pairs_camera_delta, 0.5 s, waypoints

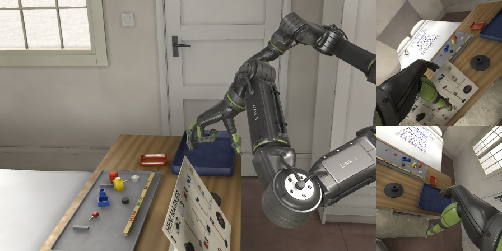R 214 -116 1384, 3 93 35, -91 -12 40, 96, tips 15 -12 123, 21 106 124, 4 106 125, -13 107 122, -28 104 102. L 68 55 1082, 3 93 35, 91 12 -39, 96, tips 15 12 123, 23 -106 124, 6 -106 125, -10 -40 67, -21 -39 60. Base. Camera 712, -3 -93 -35

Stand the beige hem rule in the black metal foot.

R: position x=+0 y=+0 z=-1 rotation rx=+0.0 ry=+0.0 rz=+0.1 | L: position x=+0 y=+0 z=-1 rotation rx=+0.1 ry=+0.0 rz=+0.0 thumb thumb_x=+0 thumb_y=+0 thumb_z=+0 index index_x=+0 index_y=+0 index_z=+0 middle middle_x=+0 middle_y=+0 middle_z=+0 ring ring_x=+0 ring_y=+0 ring_z=+0 little little_x=+0 little_y=+0 little_z=+0 | base forward=+16 left=-36 turn_left=+3.3
